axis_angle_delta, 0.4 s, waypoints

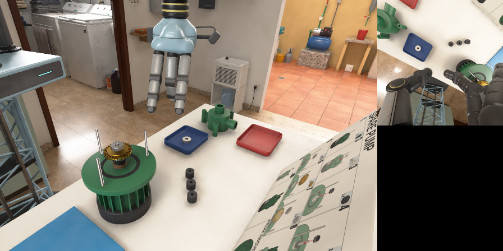R 673 109 235, 1 -1 -100, 24 -97 1, 26, tips 0 -31 175, 30 123 159, 0 18 175, -30 119 162. Base. Camera 896 -412 467, -29 81 -51, 94 35 3

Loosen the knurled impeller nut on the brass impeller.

position: -3.0 -11.1 0.7; rotation: 0.00 0.01 -1.00 42.5; gripper: 3.3; thumb: 0.0 0.1 0.1; index: 0.0 0.2 -0.2; middle: 0.0 0.9 0.3; ring: 0.0 0.3 -0.3
base: 0.0 0.0 0.0
